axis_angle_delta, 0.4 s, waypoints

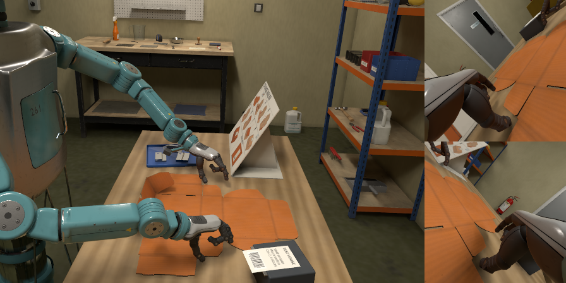R 612 -179 30, 34 16 -93, 83 40 38, 47, tips 14 5 123, 15 89 124, 6 44 74. L 606 202 30, 34 -15 -93, -85 38 -38, 47, tips 15 -5 123, 15 -89 124, 6 -44 74. Base. Camera 596 -995 657, 0 93 -38, 100 2 4

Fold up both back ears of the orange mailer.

right position: -1.8 0.1 -0.1; rotation: 0.08 0.02 -1.00 0.5; gripper: 4.8; thumb: -0.1 -0.1 0.0; index: 0.0 0.1 0.0; middle: 0.0 0.0 0.0
left position: -1.5 -1.6 -0.2; rotation: -0.53 -0.43 -0.73 0.7; gripper: 4.7; thumb: -0.3 0.0 0.0; index: 0.0 0.0 0.0; middle: 0.0 0.0 0.0
base: 0.0 0.0 0.0
